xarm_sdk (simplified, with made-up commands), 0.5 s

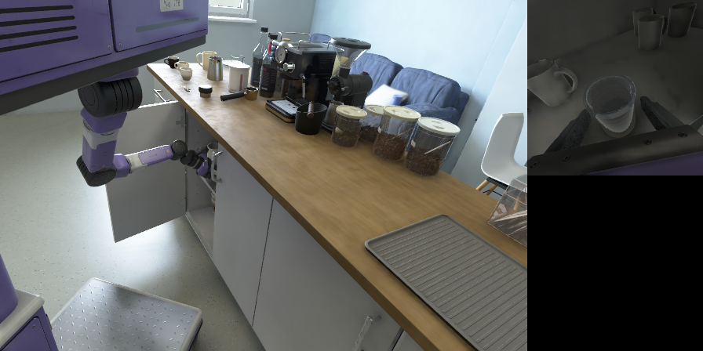R 808 -175 544, 35 -76 -55, -91 -42 0, 92. Camera -426 -562 1356, 85 15 -51, 24 -96 12
arm.set_servo_cartesian([807.6, -174.6, 543.6, -179.8, -56.7, -65.4])
arm.set_gripper_position(709)

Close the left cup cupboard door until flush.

arm.set_servo_cartesian([760.3, -91.0, 604.3, -179.8, -55.7, -66.4])
